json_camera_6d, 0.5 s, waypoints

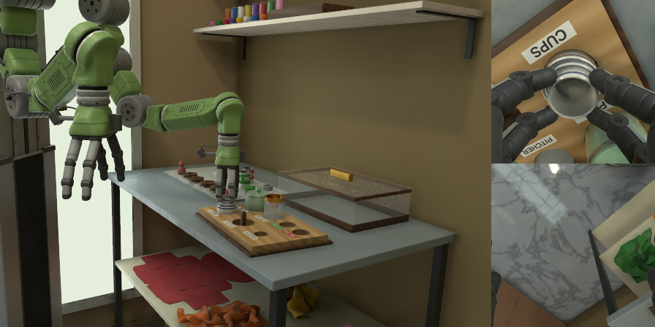R -287 37 904, -3 98 19, 16 -19 97, 126, tips 18 -74 147, 18 74 147, -18 74 147, -18 -74 147. L -53 93 1369, -3 98 20, 13 -19 97, 25, tips 18 20 146, 18 -21 147, -18 -20 146, -18 21 146. Base. Camera 429, 3 -98 -19
{"right": {"position": [-0.287, 0.037, 0.904], "rotation": [-0.987, -0.062, 0.146, 0.156, -0.187, 0.970], "gripper": 0.126, "thumb": [0.018, -0.074, 0.147], "index": [0.018, 0.074, 0.147], "middle": [-0.018, 0.074, 0.147], "ring": [-0.018, -0.074, 0.147]}, "left": {"position": [-0.053, 0.093, 1.369], "rotation": [-0.992, -0.053, 0.118, 0.126, -0.194, 0.973], "gripper": 0.025, "thumb": [0.018, 0.020, 0.146], "index": [0.018, -0.021, 0.147], "middle": [-0.018, -0.020, 0.146], "ring": [-0.018, 0.021, 0.146]}, "base": [0.000, 0.000, 0.000]}

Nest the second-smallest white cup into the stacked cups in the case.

{"right": {"position": [-0.287, 0.037, 0.904], "rotation": [-0.987, -0.062, 0.146, 0.156, -0.187, 0.970], "gripper": 0.126, "thumb": [0.018, -0.074, 0.147], "index": [0.018, 0.074, 0.147], "middle": [-0.018, 0.074, 0.147], "ring": [-0.018, -0.074, 0.147]}, "left": {"position": [-0.053, 0.099, 1.370], "rotation": [-0.991, -0.052, 0.120, 0.128, -0.188, 0.974], "gripper": 0.009, "thumb": [0.019, 0.012, 0.145], "index": [0.019, -0.011, 0.144], "middle": [-0.017, -0.011, 0.144], "ring": [-0.017, 0.012, 0.144]}, "base": [0.000, 0.000, 0.000]}
